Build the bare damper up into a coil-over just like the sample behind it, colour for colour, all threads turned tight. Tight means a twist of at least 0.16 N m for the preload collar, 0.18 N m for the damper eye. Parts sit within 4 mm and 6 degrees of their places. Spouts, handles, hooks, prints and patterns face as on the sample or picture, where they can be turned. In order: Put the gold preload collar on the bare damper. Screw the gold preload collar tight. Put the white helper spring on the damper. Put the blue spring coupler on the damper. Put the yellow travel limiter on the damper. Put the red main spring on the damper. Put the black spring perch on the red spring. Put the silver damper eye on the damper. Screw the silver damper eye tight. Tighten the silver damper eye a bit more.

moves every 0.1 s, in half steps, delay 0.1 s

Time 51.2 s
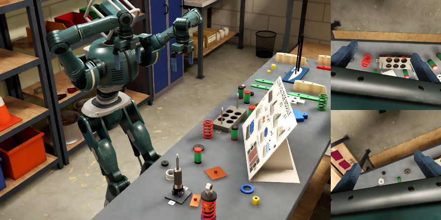C529 R455679679499600500570501572110e384642661 L517699719500600500569500572110e535658790

hold
R500494500 L500494500
R500480500e500482500 L500480500e500482500
R500464500e500464500 L500464500e500464500
R500452500e500454500 L500452500e500454500
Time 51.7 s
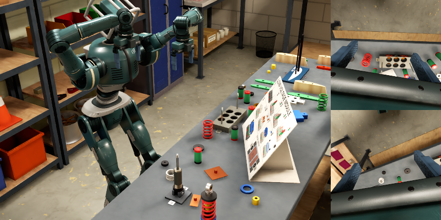C529 R455674679499600500570501572110e384639661 L517694719500600500569500572110e535654790

R500450500e501456503 L500450500e498454499
R500454500e502458501 L500454500e498458499
R500460500e500460500 L500460500e500460500
R500474500e497462497 L500474500e504464501
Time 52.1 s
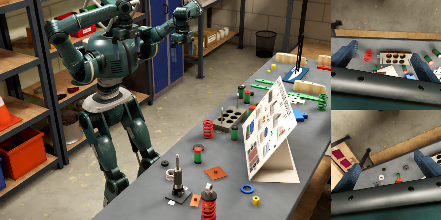C529 R455665679499600500570501572110e384632661 L517686719500600500569500572110e534647790

R500490500 L500490500
hold
hold
hold
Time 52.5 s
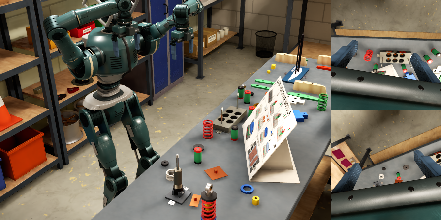C529 R455663679499600500570501572110e384627660 L517683719500600500569500572110e535642790

hold
hold
B503497501
B507493502
B512489504
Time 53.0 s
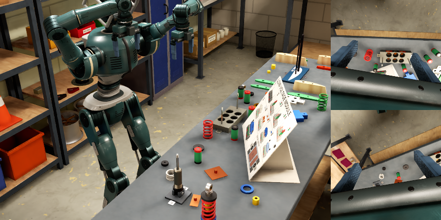C529 R455663678499600500570501572110e384627659 L517683718500600500569500572110e535642789

B517485506
B521481507
B524478508
B528475510
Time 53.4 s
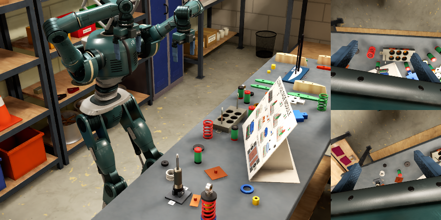C529 R457663668499600500568501573110e386627650 L519683710500600500568500574110e535642783

B532472511
B534469512
R501500498 B537467512
B539465513
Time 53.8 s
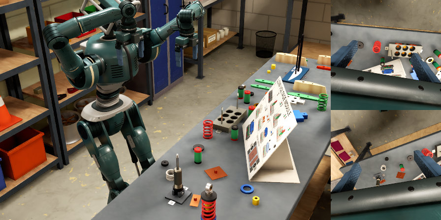C529 R462663648499600500566501575110e392627626 L522683693500600500565500576110e536642764

B540464514
B542462515
B543462514
B542462514
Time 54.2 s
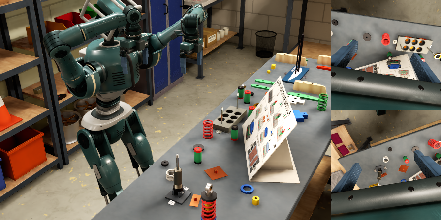C529 R469663626499600500562501578110e400627601 L527683673500600500562500579110e537642745

B542462514
B541463514
B540464514
B538466513
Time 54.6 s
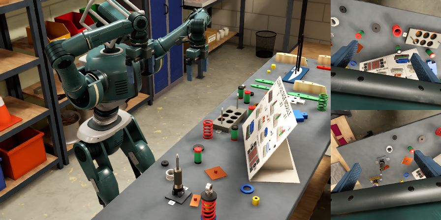C529 R476663604499600500559501581110e408627576 L532683653500600500558500581110e539642726

B536468512
B533471511
B530473511
B526476509
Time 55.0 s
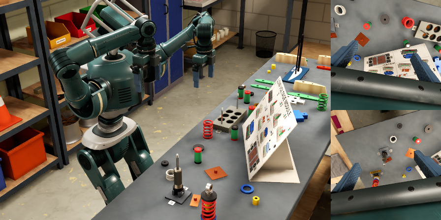C529 R483663587499600500556501583110e416627556 L537683638500600500555500583110e542642711

B522480507
B518483506
B514487505
B510491504
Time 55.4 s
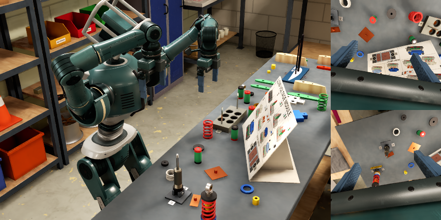C529 R487663577499600500555501584110e421627545 L540683629500600500554500584110e544642702

B505496502
hold
hold
hold
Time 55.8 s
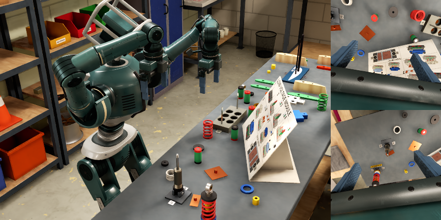C529 R488663576499600500554501584110e422627544 L541683628500600500553500585110e544642701

hold
hold
hold
hold
L500500500500456500460
